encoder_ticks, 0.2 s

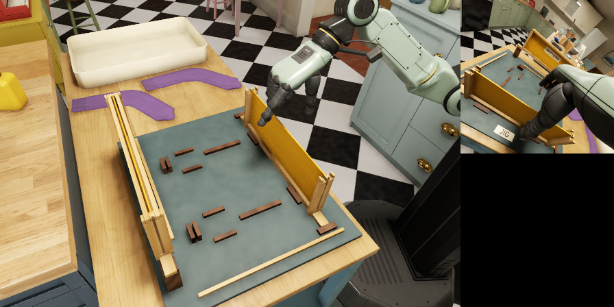R joints 11 0 126 24 -89 -28, 536 14 188, 10 5 -99, 91 41 11, 81, tips 20 -12 148, 20 125 149, 8 51 92, -14 48 80. Torso joints 745. Base. Camera 695 577 658, -3 -68 -73, -100 4 1
2178,2049,3482,2320,1036,1732,81,20,-12,148,20,125,149,8,51,92,-14,48,80,745,0,0,2048

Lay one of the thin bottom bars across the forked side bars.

2177,2050,3479,2319,1037,1732,82,20,-13,147,20,125,148,8,53,89,-14,48,79,745,2,0,2048
